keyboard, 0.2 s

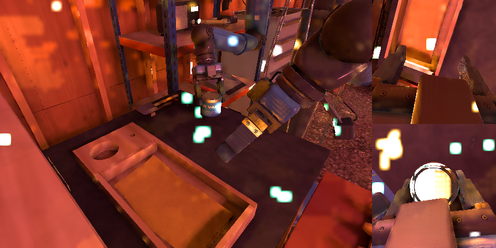R 81 341 650, 13 87 -47, -96 0 -27, 73. L 89 241 296, -53 84 11, 56 26 79, 94. Base. Camera 416, -1 56 83, 100 2 0

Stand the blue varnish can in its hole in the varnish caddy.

R> a14 r24 s10 e1 x9
